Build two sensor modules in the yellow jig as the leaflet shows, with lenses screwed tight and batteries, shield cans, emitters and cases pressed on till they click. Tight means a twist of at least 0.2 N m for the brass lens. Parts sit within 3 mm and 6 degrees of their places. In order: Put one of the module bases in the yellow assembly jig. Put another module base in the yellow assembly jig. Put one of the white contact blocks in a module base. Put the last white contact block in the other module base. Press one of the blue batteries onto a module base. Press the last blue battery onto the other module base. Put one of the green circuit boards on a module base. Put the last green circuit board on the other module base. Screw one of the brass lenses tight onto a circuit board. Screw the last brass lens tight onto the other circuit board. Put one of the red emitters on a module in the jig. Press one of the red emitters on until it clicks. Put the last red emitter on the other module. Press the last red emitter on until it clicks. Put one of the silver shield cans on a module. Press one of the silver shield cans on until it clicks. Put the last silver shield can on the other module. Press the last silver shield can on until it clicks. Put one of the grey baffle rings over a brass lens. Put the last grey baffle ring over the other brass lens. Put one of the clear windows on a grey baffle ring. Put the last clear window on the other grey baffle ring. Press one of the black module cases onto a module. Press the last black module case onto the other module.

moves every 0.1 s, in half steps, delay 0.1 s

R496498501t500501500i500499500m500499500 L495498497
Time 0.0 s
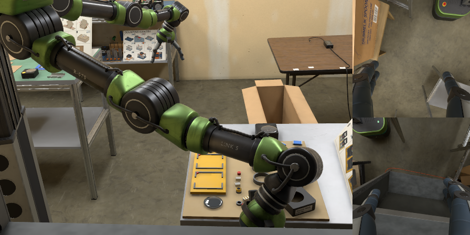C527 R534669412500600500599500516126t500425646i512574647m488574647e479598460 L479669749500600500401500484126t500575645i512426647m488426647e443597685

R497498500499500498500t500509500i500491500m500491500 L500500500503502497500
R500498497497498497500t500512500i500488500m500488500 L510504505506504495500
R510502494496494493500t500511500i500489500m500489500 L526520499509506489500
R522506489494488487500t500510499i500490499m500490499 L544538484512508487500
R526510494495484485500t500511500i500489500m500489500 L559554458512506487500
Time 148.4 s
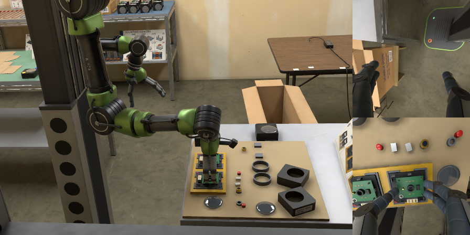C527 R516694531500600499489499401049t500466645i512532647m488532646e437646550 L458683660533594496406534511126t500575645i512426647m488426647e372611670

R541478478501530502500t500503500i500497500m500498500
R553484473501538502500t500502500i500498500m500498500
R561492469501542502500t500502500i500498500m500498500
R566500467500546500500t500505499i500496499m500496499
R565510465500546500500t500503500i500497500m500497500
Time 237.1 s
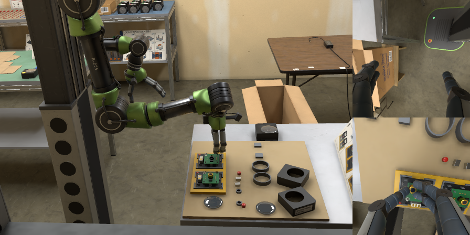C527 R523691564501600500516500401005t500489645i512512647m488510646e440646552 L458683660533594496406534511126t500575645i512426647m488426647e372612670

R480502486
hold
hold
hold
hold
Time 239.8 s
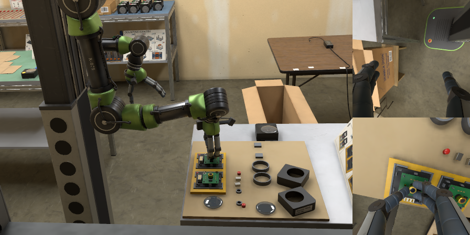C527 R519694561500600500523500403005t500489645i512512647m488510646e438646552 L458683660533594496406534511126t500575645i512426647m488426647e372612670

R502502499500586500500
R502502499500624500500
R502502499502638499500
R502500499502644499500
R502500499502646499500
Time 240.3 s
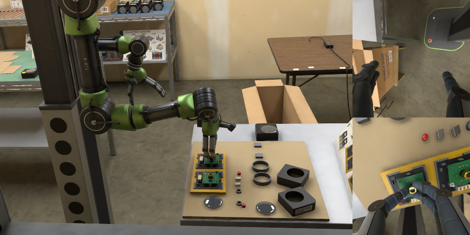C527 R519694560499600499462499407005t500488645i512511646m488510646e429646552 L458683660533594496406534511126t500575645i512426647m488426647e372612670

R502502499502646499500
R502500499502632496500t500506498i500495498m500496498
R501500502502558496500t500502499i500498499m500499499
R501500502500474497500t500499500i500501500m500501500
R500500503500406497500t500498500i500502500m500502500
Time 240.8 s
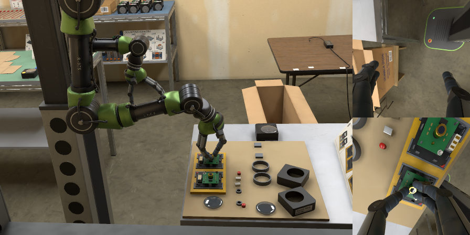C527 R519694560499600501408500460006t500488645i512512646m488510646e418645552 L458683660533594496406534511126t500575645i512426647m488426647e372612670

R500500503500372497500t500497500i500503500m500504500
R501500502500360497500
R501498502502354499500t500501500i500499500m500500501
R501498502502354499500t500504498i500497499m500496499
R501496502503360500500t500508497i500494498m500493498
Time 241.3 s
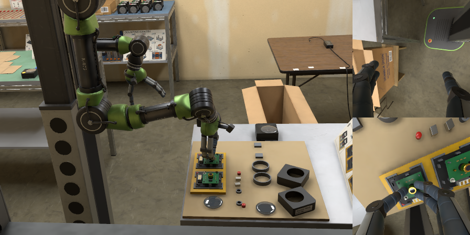C527 R519694560500600499469499405011t500485645i512514646m488513647e427646553 L458683660534594496406534511126t500575645i512426647m488426647e372612670

R500498500503398500500t500508497i500494498
R500498500501448502500i500494498m500495498
R500498500501518502500t500506498m500495498
R500498500500578503500
R500498500501618502500t500503499i500497499m500497499
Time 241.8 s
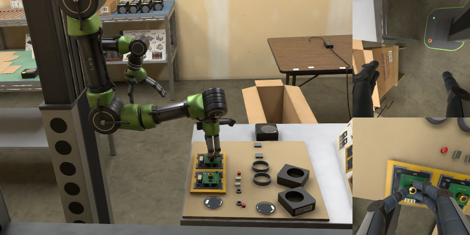C527 R519694561501600500513500401006t500488644i512512646m488510646e436646552 L459683660533594496406534511126t500575645i512426647m488426647e372612670

R500500500501636502500
R502500499500642500500t500504499
R502500499502644499500t500505498m500496498
R502500499500646497500t500506498i500496499m500495498
R502498499500630497500t500505498i500497499m500496499
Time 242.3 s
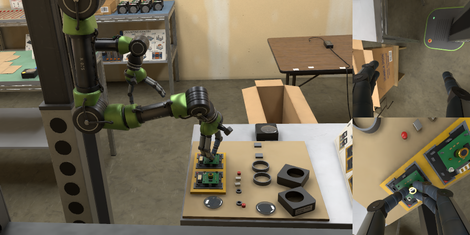C527 R519694560498600500429499429006t500488644i512512646m488510646e423646553 L458683660533594496406534511126t500575645i512426647m488426647e372612670

R501498502499558496500t500501500i500499500m500499500
R501498502500472497500t500499500i500501500m500501500
R500498503500404497500t500497500i500502500m500502500
R501498502500372497500t500498500
R501498502500360497500
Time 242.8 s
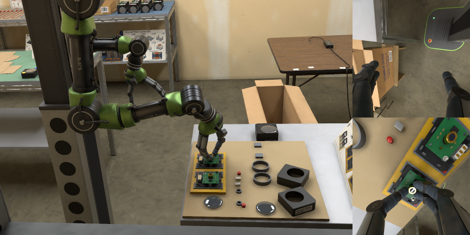C527 R519694560499600500422499437010t500486645i512513646m488512646e419646552 L458683660534594496406534511126t500575645i512426647m488426647e372612670

R501498502502356499500t500502501i500497501m500498501
R498498501502354499500t500503501m500497500
R498498501503360500500t500499500i500501500m500499500
R498498501501398502500t500502498i500498498m500498498
R500500500501448502500t500505497i500495497m500496498
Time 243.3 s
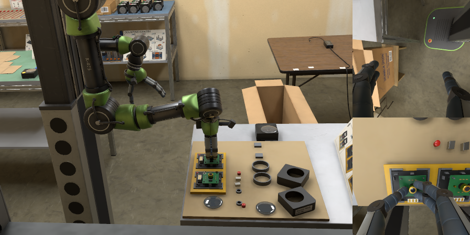C527 R519694561501600500506500400010t500486645i512514647m488511647e433646552 L458683660534594496406534511126t500575645i512426647m488426647e372612670

R500500500501518502500t500506498m500496498
R500500500501578502500
R500498500501618502500t500503499i500498499m500497499
R502498499501636502500
R502500499500642500500
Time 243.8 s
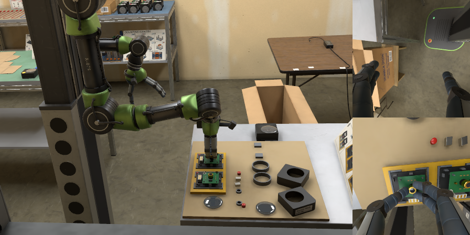C527 R519694561500600500480500402006t500487644i512512646m488510646e432646552 L458683660533594496406534511126t500575645i512426647m488426647e372612670

R502500499502644499500t500504498i500497499m500496498
R502500499500644497500t500505498i500496499m500495498
R503498500500630497500t500504499i500497500m500496499
R501498502500556497500t500501500i500499500m500499500
R501498502500472497500t500499500i500501500m500502500
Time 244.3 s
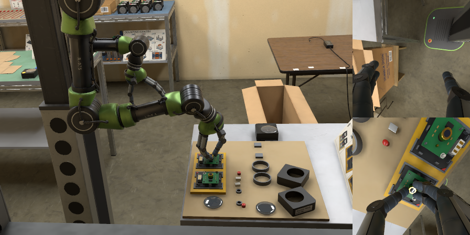C527 R519694560499600500409499459006t500488644i512512646m488510646e419646552 L458683660533594496406534511126t500575645i512426647m488426647e372612670

R498500501500404497500t500498500i500502500m500502500
R501500502500372497500
R501498502502360499500
R501498502502356499500t500502501i500497501m500499501
R500498503502354499500
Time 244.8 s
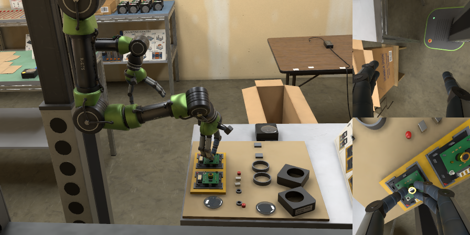C527 R519694560500600499460499408010t500485645i512514646m488512646e427646553 L458683660534594496406534511126t500575645i512426647m488426647e372612670

R498498501503360500500t500498500i500499500m500501500
R498498501503398500500t500502498i500498498m500499499
R500498500501448502500t500505497i500496497m500497498
R500498500501518502500t500507497i500495497m500495498
R500500500500576503500t500505499i500496499m500496499
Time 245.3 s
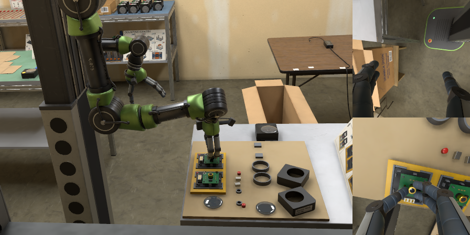C527 R519694561501600500520500402007t500487644i512512646m488511646e436646552 L459683660533594496406534511126t500575645i512426647m488426647e372612670

R500500500501618502500
R500500500501636502500t500504499m500496499
R502498499502642499500t500505498m500495498
R502498499502644499500i500496499
R502500499500646497500t500506498m500494498
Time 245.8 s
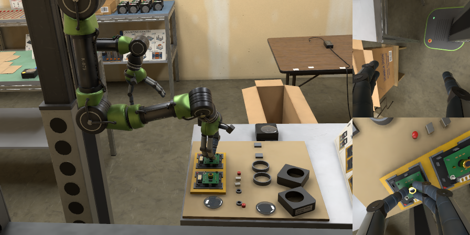C527 R519694560499600500444499417006t500488644i512511646m488510646e426646553 L458683660533594496406534511126t500575645i512426647m488426647e372612670

R502498499500638497500i500495498m500495498
R503498500500600494500
R503498500500558494500
hold
Rt500503499i500497499m500497499
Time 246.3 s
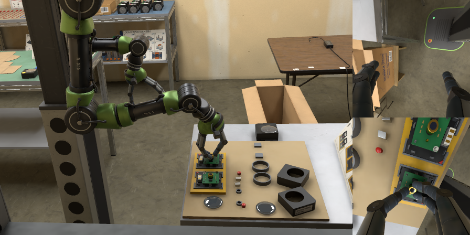C527 R519694560500600501403500475005t500488644i512511646m488510646e417645551 L458683660533594496406534511126t500575645i512426647m488426647e372612670

hold
hold
R500500500498456501500t500503499i500498499m500498499
R498500501498412501500t500501500i500499500m500499500
R500500503500376500500t500499500i500501500m500501500
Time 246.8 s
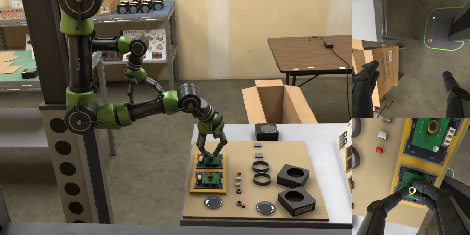C527 R519694560500600500405500467006t500487644i512511646m488510646e417645551 L458683660534594496406534511126t500575645i512426647m488426647e372612670

R500498503502362499500t500498500i500502500m500502500
R501498502502356499500
R501498502502354499500t500499501m500502501
R501498502502354499500t500502500i500497500m500499500
R500498503503362500500t500506498i500495499m500496499
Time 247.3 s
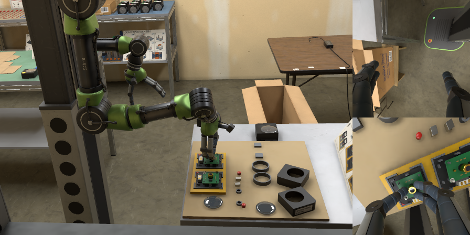C527 R519694560501600499479499402010t500485645i512513646m488512646e430646552 L458683660533594496406534511126t500575645i512426647m488426647e372612670

R498498501501398502500t500508497i500493498m500494498
R500498500501448502500
R500498500501518502500i500494498m500495498
R500500500501578502500
R500500500501618502500t500506498
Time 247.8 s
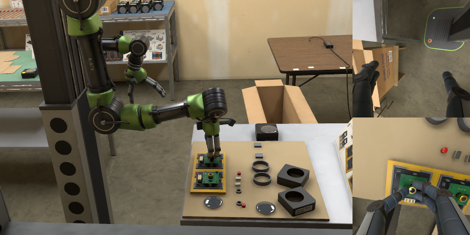C527 R519694561501600500506500400005t500488644i512511646m488510646e435646552 L459683660533594496406534511126t500575645i512426647m488426647e372612670

R500500500501636502500
R502500499500642500500t500505498i500496498
R502500499500644500500t500506497
R502498499500644497500
R502498499502630496500t500504499i500497499m500496499
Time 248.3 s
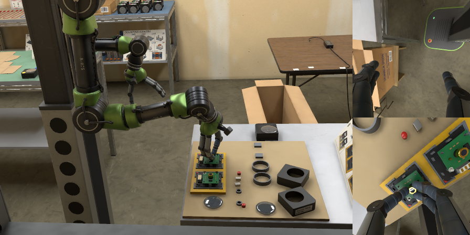C527 R519694560498600500429498430005t500488644i512511646m488510646e423646553 L458683660533594496406534511126t500575645i512426647m488426647e372612670

R501498502502558496500t500501500i500499500m500499500
R501498502500472497500t500499500i500501500m500501500
R500500503499404498500t500498500i500502500m500502500
R501500502499372498500
R501498502500360497500
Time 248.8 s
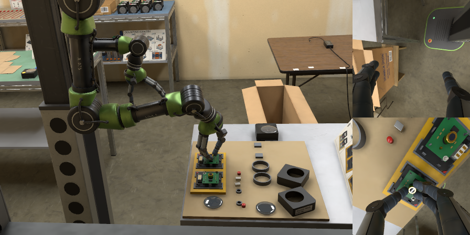C527 R519694560499600500422499437009t500486645i512513646m488511646e419646552 L458683660534594496406534511126t500575645i512426647m488426647e372612670

R501498502502356499500t500502501i500497501m500498501
R498498501502354499500t500503501m500501501
R498498501503360500500t500499500i500501500
R498498501503396500500t500502498i500498498m500498498
R500498500503446503500t500505497i500495497m500494497
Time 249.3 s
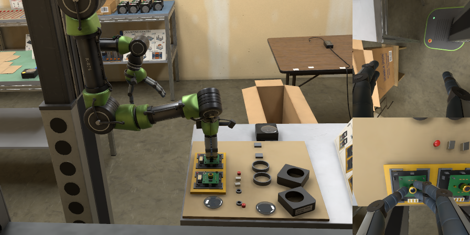C527 R519694561501600499506499400010t500485645i512513647m488513647e433646552 L458683660534594496406534511126t500575645i512426647m488426647e372612670

R500498500501518502500t500507497
R500500500500578503500t500504499m500496499
R500500500500618500500t500504499
R500500500500636500500t500503499i500498499m500497499
R502498499502642499500
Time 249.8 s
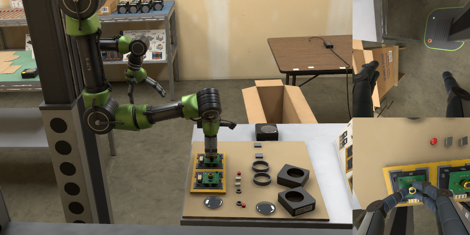C527 R519694560500600499471499404006t500487644i512511646m488511646e429646552 L458683660533594496406534511126t500575645i512426647m488426647e372612670

R502498499502644499500t500504498i500497499m500496498
R502498499502644499500t500505498i500496499m500495498
R502498499500630497500t500504499i500497499m500496499
R501498502502558496500t500501500i500499500m500499500
R501498502500472497500t500499500i500501500m500501500
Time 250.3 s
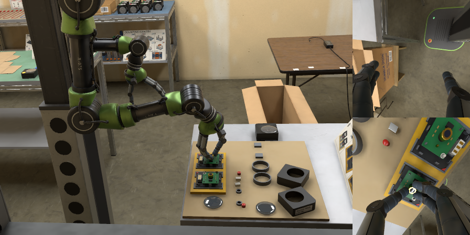C527 R519694560499600500408499461006t500487644i512511646m488510646e418645552 L458683660533594496406534511126t500575645i512426647m488426647e372612670

R500500503500404497500t500498500i500502500m500502500
R501500502499372498500t500499500
R501498502500360497500
R501498502502356499500t500502501i500497501m500498501
R498498501502354499500
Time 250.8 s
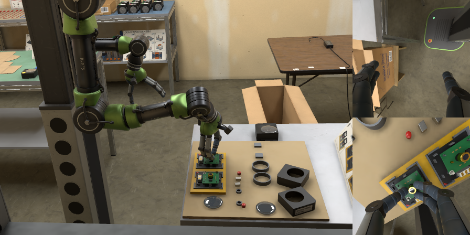C527 R519694560500600499451499413010t500486644i512513646m488512646e424646553 L458683660534594496406534511126t500575645i512426647m488426647e372612670

R498498501503360500500t500498500i500501500m500501500
R498498501503398500500t500501499i500499499m500499499
R500498500503448503500t500504498i500496498m500497498
R500498500501518502500t500507498i500495498m500495498
R500500500500578503500t500503499i500498499m500497499
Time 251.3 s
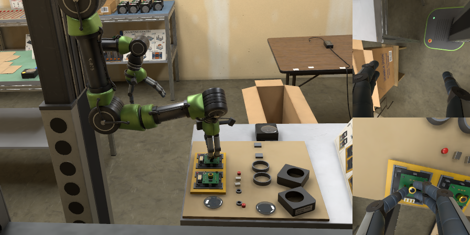C527 R519694561501600500518500402006t500487644i512511646m488511646e437646552 L459683660533594496406534511126t500575645i512426647m488426647e372612670

R500500500500618500500t500503499i500497499m500496499
R500500500500636500500t500504499
R502500499500642500500m500495499
R502500499502644499500t500505498i500496499m500495498
R502500499502644499500t500506498
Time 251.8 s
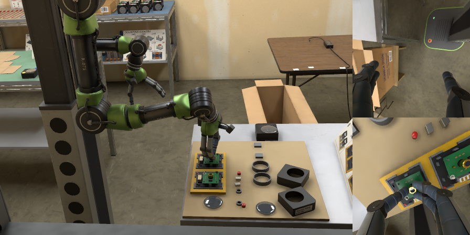C527 R519694560499600499444499417006t500488644i512511646m488510646e426646553 L458683660533594496406534511126t500575645i512426647m488426647e372612670

R502498499502630496500t500504498i500497499m500496498
R501498502502556496500t500501500i500499500m500499500
R501498502500472497500t500499500i500501500m500501500
R500500503499404498500t500498500i500503500m500503500
R498500501499372498500t500498500
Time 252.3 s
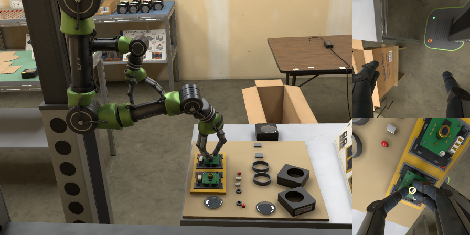C527 R519694560499600500413499451008t500487645i512512646m488511646e418645552 L458683660534594496406534511126t500575645i512426647m488426647e372612670

R501498502500360497500
R501498502502356499500t500502501i500497501m500498501
R501498502502354499500t500503501
R498498501503360500500i500497500
R498498501503398500500t500502499i500498499m500499499
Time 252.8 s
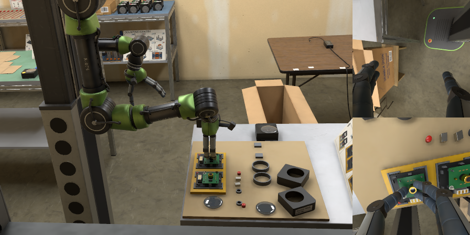C527 R519694560501600499489499401009t500486646i512513647m488512647e430646552 L458683660533594496406534511126t500575645i512426647m488426647e372612670

R500498500503448503500t500505497i500496497m500497498
R500500500501518502500t500503499i500497499m500499499
R502500499500578503500t500503500i500497499m500499500
R502500499498618501500
R502500499500636500500i500496499
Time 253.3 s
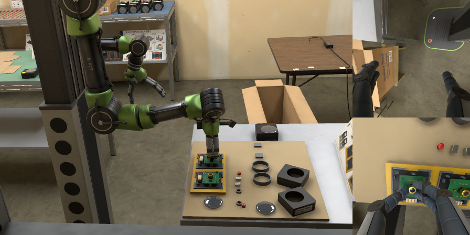C527 R519694561500600500498500400007t500487645i512511647m488511647e435646552 L459683660533594496406534511126t500575645i512426647m488426647e372612670

R500500500502642499500t500503500i500497500
R502500499502644499500t500504500i500496500m500497500
R502500499502646499500
R502500499500638497500t500504499
R503500500502600496500m500496499
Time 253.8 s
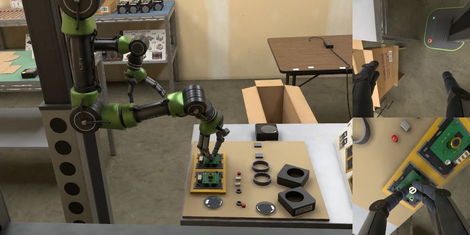C527 R519693560498600500417499445006t500488647i512511647m488511647e421646553 L458683660533594496406534511126t500575645i512426647m488426647e372612670

R501500502500558494500
Rt500504498i500496498
Rt500505498
Rm500496498
Rt500505498i500496498
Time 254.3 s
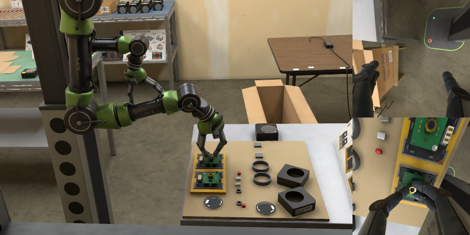C527 R520694560501600501403501476006t500488646i512511647m488511647e416645551 L458683660533594496406534511126t500575645i512426647m488426647e372612670

R500500500498494501500t500502497i500499498m500499498
R500500500498456501500t500499497i500502498m500502498
R498500501498414501500t500498497i500503498m500503498
R498500501500380500500t500497499i500503499m500503499
R500500503502364499500i500503500m500503500
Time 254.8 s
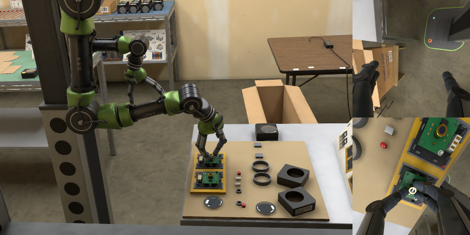C527 R519694560499600499417499445010t500486643i512513645m488513645e419646552 L458683660534594496406534511126t500575645i512426647m488426647e372612670

R501498502502358499500t500497501
R501498502502354499500t500501500i500499500m500499500
R501498502502354499500t500504499i500496499m500496499
R500498500503360500500t500502501i500498501m500498501
R500496500503398500500t500501502i500498502m500498502
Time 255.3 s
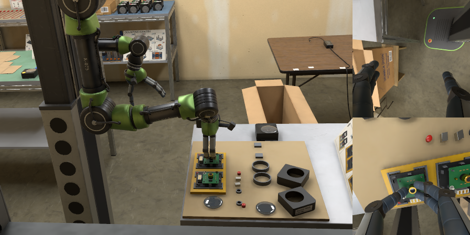C527 R519694561501600499489499401009t500486643i512513645m488513645e430646552 L458683660533594496406534511126t500575645i512426647m488426647e372612670

R500496500501448502500t500501502m500504502
R500498500500520503500i500500501m500501500
R500500500500578503500t500502499i500499499m500498499
R499500498501618502500
R499500498500636500500i500498499m500496499
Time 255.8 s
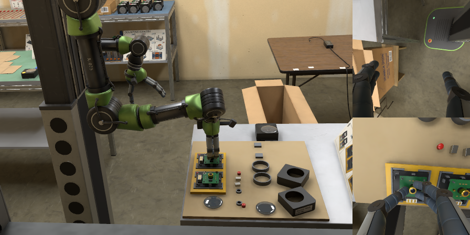C527 R519694561500600500498500400008t500487645i512512647m488514646e435646552 L459683660533594496406534511126t500575645i512426647m488426647e372612670

R499500498502642499500t500502499i500498499
R502500499502644499500t500503498m500497499
R502500499500646497500t500504498i500498499m500497499
R503498500500630497500
R501498502500558497500t500501500i500499500m500499500
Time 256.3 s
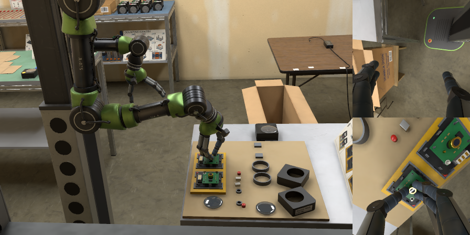C527 R519694560498600500417498445006t500488644i512511646m488512646e421646553 L458683660533594496406534511126t500575645i512426647m488426647e372612670

R501498502500472497500t500499500i500501500m500501500
R500500503500406497500t500497500i500503500m500503500
R500500503500372497500t500498500m500502500
R501498502500360497500
R501498502502356499500t500502501i500498501m500497500
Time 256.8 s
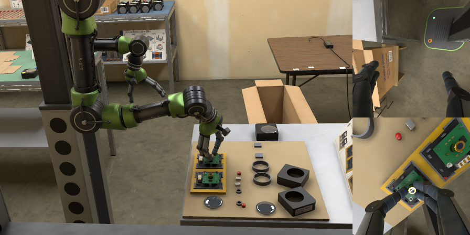C527 R519694560499600499443499418011t500485644i512513646m488514646e424646553 L458683660534594496406534511126t500575645i512426647m488426647e372612670

R500496500502354499500t500503501m500496500
R498496501503360500500t500498501i500497501
R498498501503398500500t500501499i500500499m500499499
R500498500501448502500t500505497i500497498m500498498
R500500500501518502500t500508496i500496497m500496498
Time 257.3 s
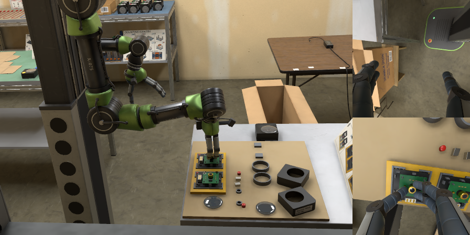C527 R519694561501600500517500402009t500485645i512512646m488511646e435646552 L459683660533594496406534511126t500575645i512426647m488426647e372612670

R500500500500576503500t500505498i500497499m500497499
R500500500501618502500t500504499i500496499m500496499
R500500500500636500500i500497499
R502498499500642500500t500505499i500496499
R502498499502644499500t500505498m500496498
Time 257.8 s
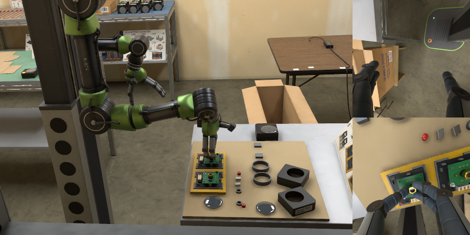C527 R519694560499600500462499408006t500488644i512511646m488511645e429646552 L458683660533594496406534511126t500575645i512426647m488426647e372612670

R502498499500646497500t500506498m500495499
R502498499500630497500t500504499m500496499
R503498500502558496500t500501500i500499500m500499500
R501498502502472496500t500499500i500501500m500501500
R500500503500406497500t500498500i500502500m500503500
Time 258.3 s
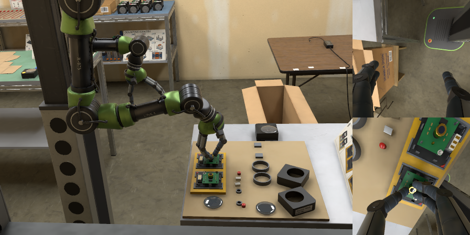C527 R519694560499600501408500460006t500487645i512511646m488510646e418645552 L458683660533594496406534511126t500575645i512426647m488426647e372612670

R500500503499372498500
R501498502500360497500
R501498502502354499500t500503501i500497501m500498501
R500498500502354499500t500501500i500499500m500499500
R498498501503360500500t500504498i500497499m500497499
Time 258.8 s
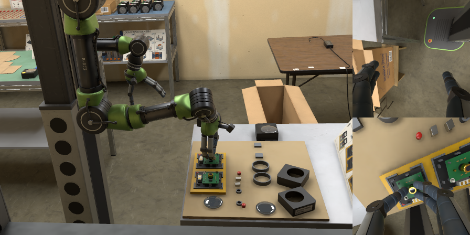C527 R519694560500600499469499405009t500486645i512512647m488513646e427646553 L458683660533594496406534511126t500575645i512426647m488426647e372612670

R498498501501398502500
R500498500501448502500t500506498i500495498m500496499
R500498500501518502500i500495499m500495499
R500500500501578502500t500506499i500494498
R500500500501618502500t500506498i500494498m500495498
